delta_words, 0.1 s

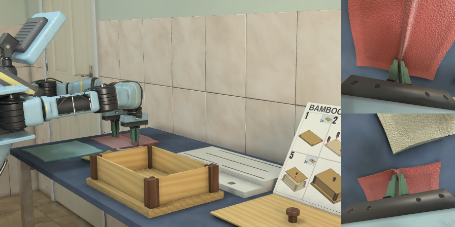R -164 486 2119, 0 100 -1, -85 0 -53, 4. L -267 486 2289, 1 100 0, -85 1 -52, 5. Base. Camera 503, 0 17 99, 100 2 0

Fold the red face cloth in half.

R right 1 up 1 away 1 tipaway 0 close 4 L up 2 tipaway 0 open 1 B500500500
